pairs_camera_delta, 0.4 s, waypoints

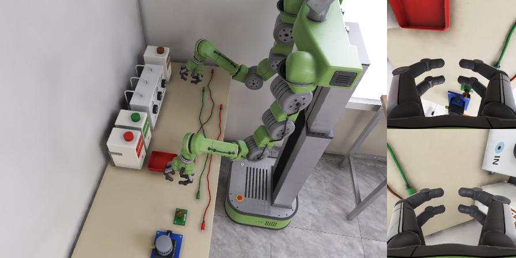R -26 -283 1688, -32 49 81, -93 -32 -17, 24, tips 18 -20 131, 18 20 130, -18 20 130, -18 -20 130. L -77 220 1304, -31 65 69, 94 32 12, 24, tips 18 20 131, 18 -20 130, -18 -20 130, -18 20 131. Base. Camera 1242, -1 -61 -79

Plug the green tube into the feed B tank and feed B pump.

R: position x=+83 y=+54 z=+22 rotation rx=-3.7 ry=+12.5 rz=-14.7 grip=-1 thumb thumb_x=+0 thumb_y=+0 thumb_z=-1 index index_x=+0 index_y=+0 index_z=+1 middle middle_x=+0 middle_y=+0 middle_z=+1 ring ring_x=+0 ring_y=+0 ring_z=+0 | L: position x=+98 y=+47 z=+22 rotation rx=+4.6 ry=+12.5 rz=-13.0 grip=-1 thumb thumb_x=+0 thumb_y=+0 thumb_z=+0 index index_x=+0 index_y=+0 index_z=+0 middle middle_x=+0 middle_y=+0 middle_z=+0 ring ring_x=+0 ring_y=+0 ring_z=-1 | base forward=+0 left=+0 turn_left=+0.0
